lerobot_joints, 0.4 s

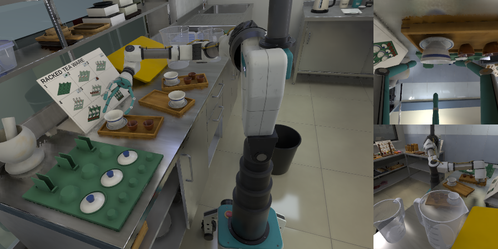R joints 50 57 -41 80 133 -73 -136, 626 -224 953, 13 93 -34, -83 29 47, 119, tips 0 -66 200, 57 33 200, -57 33 200. Torso joints 337. Base. Camera 147 618 1475, 13 -80 -59, -99 -10 -9
{"j1.pos": 50.3, "j2.pos": 56.9, "j3.pos": -41.3, "j4.pos": 80.4, "j5.pos": 133.0, "j6.pos": -73.0, "j7.pos": -136.4, "grip.pos": 68, "thumb_x.pos": 0.0, "thumb_y.pos": -66.0, "thumb_z.pos": 199.8, "index_x.pos": 57.3, "index_y.pos": 33.0, "index_z.pos": 200.0, "middle_x.pos": -56.8, "middle_y.pos": 32.6, "middle_z.pos": 200.0, "t1.pos": 336.8, "forward.pos": 0.0, "left.pos": 0.0, "turn_left.pos": 0.0}

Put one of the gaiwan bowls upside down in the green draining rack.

{"j1.pos": 48.3, "j2.pos": 55.0, "j3.pos": -41.5, "j4.pos": 79.8, "j5.pos": 131.7, "j6.pos": -71.4, "j7.pos": -138.0, "grip.pos": 67, "thumb_x.pos": 0.0, "thumb_y.pos": -64.1, "thumb_z.pos": 199.8, "index_x.pos": 56.5, "index_y.pos": 32.1, "index_z.pos": 199.9, "middle_x.pos": -56.0, "middle_y.pos": 31.7, "middle_z.pos": 200.0, "t1.pos": 336.9, "forward.pos": 0.0, "left.pos": 0.0, "turn_left.pos": 0.0}
